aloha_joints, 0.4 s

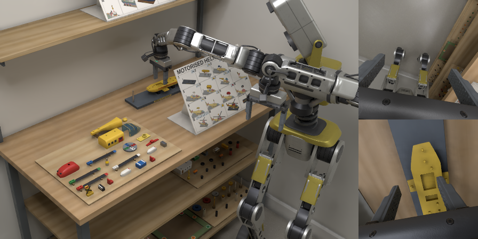R joints 125 58 93 73 61 64 -111, 27 -717 97, 0 -2 -100, -24 -97 2, 62. L joints 119 13 -90 85 117 -98 74, 402 2 322, 0 0 -100, 0 -100 0, 110. Torso joints 386. Base. Camera 1702 537 1200, -70 -47 -54, -57 82 2
[2.069, 0.229, -1.572, 1.490, 2.049, -1.716, 1.297, 1.00, 2.188, 1.019, 1.623, 1.281, 1.064, 1.115, -1.938, 0.57, 0.386, 0.000, 0.000, 0.000]

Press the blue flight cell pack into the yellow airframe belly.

[2.069, 0.229, -1.572, 1.491, 2.049, -1.716, 1.298, 1.00, 2.101, 0.766, 1.825, 1.409, 1.031, 1.052, -1.771, 0.57, 0.386, 0.000, 0.000, 0.000]
